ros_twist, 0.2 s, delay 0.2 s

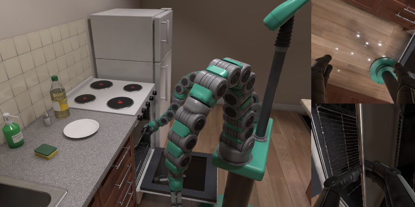R 795 -67 583, 73 20 -66, 64 16 75, 0, tips 0 -7 145, 12 8 146, -12 8 146. L 214 633 858, 3 2 -100, 55 -84 0, 126, tips 0 75 145, 12 -74 147, -12 -74 147. Camera -48 1257 1670, 43 -78 -46, -88 -48 -1

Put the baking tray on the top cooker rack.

right_twist: {linear: {x: 0.002, y: 0.002, z: -0.005}, angular: {x: 0.00, y: 0.03, z: 0.01}}
right_gripper: {position: 0.000}
right_thumb: {thumb_x: 0.000, thumb_y: 0.000, thumb_z: 0.000}
right_index: {index_x: 0.000, index_y: 0.000, index_z: 0.000}
right_middle: {middle_x: 0.000, middle_y: 0.000, middle_z: 0.000}
left_twist: {linear: {x: 0.000, y: 0.000, z: 0.000}, angular: {x: 0.00, y: 0.00, z: 0.00}}
left_gripper: {position: 0.126}
left_thumb: {thumb_x: 0.000, thumb_y: 0.000, thumb_z: 0.000}
left_index: {index_x: 0.000, index_y: 0.000, index_z: 0.000}
left_middle: {middle_x: 0.000, middle_y: 0.000, middle_z: 0.000}
